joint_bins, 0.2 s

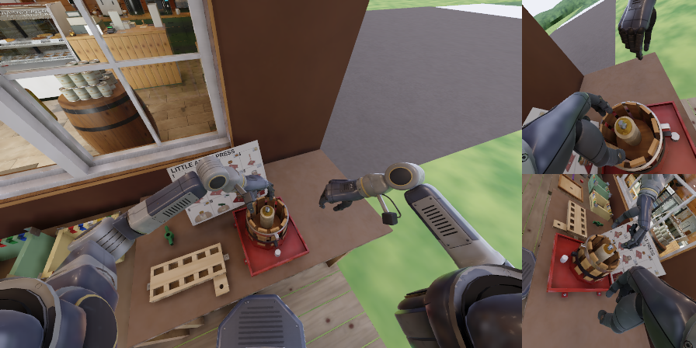R joints 81 60 -86 105 89 -75 -59, 408 -247 271, 10 -2 -99, 26 97 1, 14, tips 15 26 124, 15 67 125, 7 43 74, -10 40 66, -22 39 60. L joints 36 54 -80 104 57 -67 14, 431 -11 273, -13 -12 -98, -66 76 0, 69, tips 15 -5 124, 24 -86 125, 6 -90 125, -10 -40 66, -21 -39 59. Torso joints 723. Base. Camera 111 -4 800, 65 -2 -76, -2 -100 0

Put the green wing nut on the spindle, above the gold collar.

128 128 128 128 128 128 128 37 128 128 128 128 128 128 128 128 128 128 128 128 128 128 128 155 125 122 134 138 126 104 157 128 127 128 128 129 128 128 129 128 128 128 128 128 128 128 128 128 128 128
